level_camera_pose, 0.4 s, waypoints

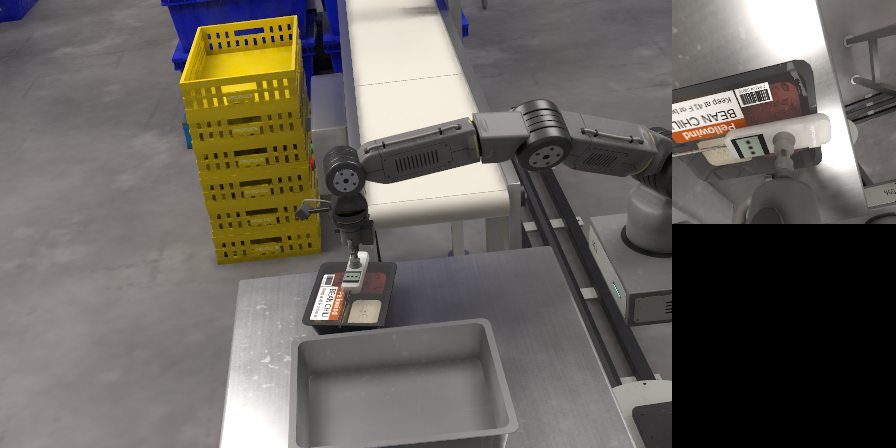R -71 929 1412, 0 100 0, 16 0 99, 0. Base. Camera 1869, -6 51 86, 99 12 0
R482732603500600500516500599000 B500500500

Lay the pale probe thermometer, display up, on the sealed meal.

R482733603500600500516500599040
